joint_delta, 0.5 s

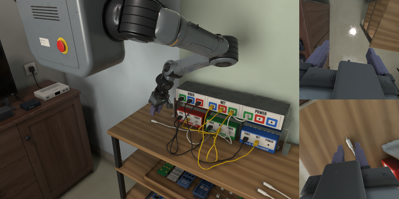R joints 65 27 -109 98 -39 -21 72, 386 -17 71, 8 36 -93, 97 -23 0, 29. L joints 130 72 -128 128 -84 10 142, 360 370 359, 0 0 -100, 0 -100 0, 94. Torso joints 560. Base. Camera -471 -668 704, 69 55 -46, 60 -80 -5

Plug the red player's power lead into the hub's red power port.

R453463484413547506460486 L500500500500500500500500 B500500500
